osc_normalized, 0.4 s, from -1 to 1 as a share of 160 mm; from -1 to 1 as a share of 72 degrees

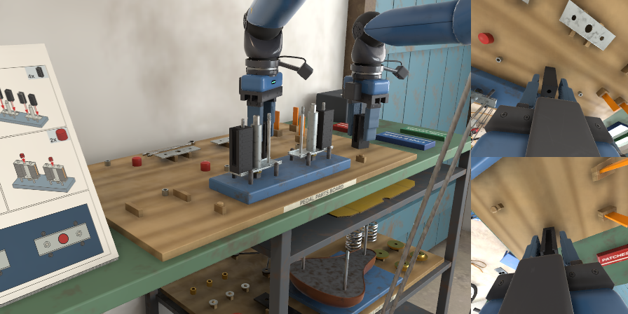R 438 -281 47, 0 0 -100, 97 -25 0, 41. L 536 -60 65, 0 0 -100, 30 -95 0, 41. Base. Camera -136 627 311, 70 -64 -30, -67 -74 1

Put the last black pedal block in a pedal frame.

[-0.002, 0.001, -0.002, 0.000, 0.000, -0.002, 0.62, 0.000, 0.000, 0.000, 0.000, 0.000, 0.000, 0.62, 0.000, 0.000, 0.000]
